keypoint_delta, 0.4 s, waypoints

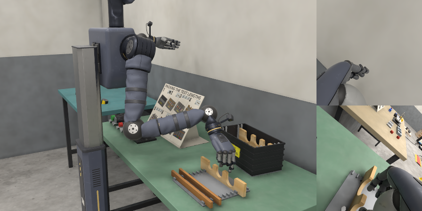R 264 556 1118, 0 100 0, 47 0 -88, 22, tips 15 21 124, 15 73 125, 6 44 74, -10 40 66, -22 39 60. L 111 127 1977, 92 24 -30, -31 1 -95, 96, tips 15 12 123, 21 -106 124, 4 -106 125, -13 -107 122, -28 -104 102. Base. Camera 637, 0 26 97, 100 1 0

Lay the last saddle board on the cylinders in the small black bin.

R499527500498500503502500495t500500500i500500500m500500500r500500500l500500500 L500500500 B500500500
